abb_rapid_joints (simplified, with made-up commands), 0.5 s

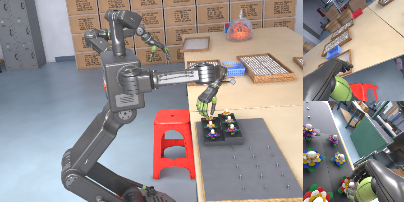R joints 92 13 -107 73 -63 106 32, 431 -95 73, 0 1 -100, -89 -45 0, 24, tips 15 27 124, 21 67 125, 4 67 125, -12 67 122, -28 69 109. L joints 59 121 -49 124 104 -56 11, 315 457 253, 0 0 -100, -100 0 0, 96, tips 15 12 123, 21 -106 124, 4 -106 125, -13 -107 122, -28 -104 102. Torso joints 347. Base. Camera -153 -1725 815, 17 92 -35, 97 -21 -9
T_ROB_R: MoveAbsJ [91.9,12.6,-107.3,72.5,-63.2,105.8,31.9], v10, fine, tool0;
T_ROB_R: g_MoveTo 24.3;
T_ROB_R: Set_thumb [15.0,27.3,123.7];
T_ROB_R: Set_index [21.1,66.6,125.0];
T_ROB_R: Set_middle [3.7,66.6,124.9];
T_ROB_R: Set_ring [-12.4,66.9,121.9];
T_ROB_R: Set_little [-27.6,68.8,109.0];
T_ROB_L: MoveAbsJ [58.8,121.0,-48.5,124.2,103.9,-56.1,11.3], v10, fine, tool0;
T_ROB_L: g_MoveTo 96.0;
T_ROB_L: Set_thumb [15.0,12.0,123.1];
T_ROB_L: Set_index [21.1,-105.6,124.2];
T_ROB_L: Set_middle [4.0,-106.2,125.3];
T_ROB_L: Set_ring [-12.6,-106.9,121.5];
T_ROB_L: Set_little [-28.2,-104.4,102.2];
Set_torso [347.4];
Set_base [0.0,0.0,0.0];

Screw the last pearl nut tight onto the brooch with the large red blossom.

T_ROB_R: MoveAbsJ [98.5,9.9,-113.6,93.7,-88.2,104.0,-8.8], v200, fine, tool0;
T_ROB_R: g_MoveTo 24.5;
T_ROB_R: Set_thumb [14.9,27.0,123.7];
T_ROB_R: Set_index [21.1,66.5,125.0];
T_ROB_R: Set_ring [-12.4,66.7,121.9];
T_ROB_R: Set_little [-27.8,68.4,109.0];
T_ROB_L: MoveAbsJ [58.8,121.0,-48.2,124.2,103.9,-56.3,11.4], v10, fine, tool0;
Set_torso [346.4];
Set_base [-0.1,-0.1,0.0];
